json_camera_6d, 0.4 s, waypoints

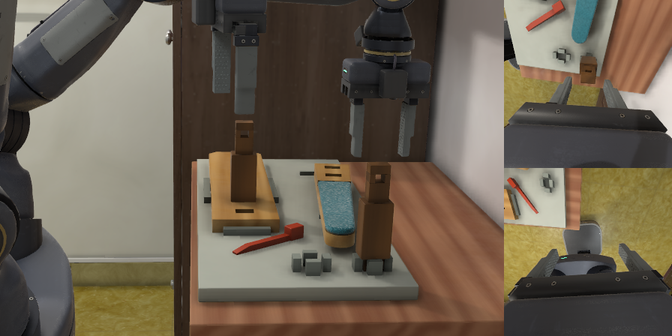R -22 -86 901, -2 96 28, 24 28 -93, 110. L 179 -29 1101, -3 96 28, 99 -1 14, 57. Camera 483, 2 -96 -28
{"right": {"position": [-0.022, -0.086, 0.901], "rotation": [0.970, -0.044, 0.237, 0.240, 0.277, -0.930], "gripper": 0.110}, "left": {"position": [0.179, -0.029, 1.101], "rotation": [-0.138, -0.279, 0.950, 0.990, -0.013, 0.140], "gripper": 0.057}}

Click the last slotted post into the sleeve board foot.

{"right": {"position": [-0.022, -0.086, 0.902], "rotation": [0.971, -0.043, 0.235, 0.238, 0.277, -0.931], "gripper": 0.110}, "left": {"position": [0.178, 0.032, 1.120], "rotation": [-0.138, -0.279, 0.950, 0.990, -0.013, 0.140], "gripper": 0.057}}
